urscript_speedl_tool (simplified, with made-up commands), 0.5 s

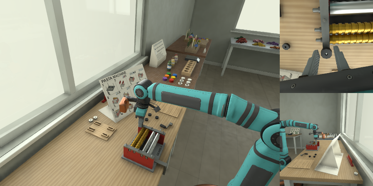R 44 628 694, 0 100 0, -25 0 -97, 34. Base. Camera 740, 3 53 85, 100 -6 0

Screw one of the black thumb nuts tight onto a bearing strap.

speedl(in_tool([-0.001, 0.000, 0.001, 0.00, -0.01, -1.86]), a=5)
rq_move(177)
set_base([0.000, 0.000, 0.000])
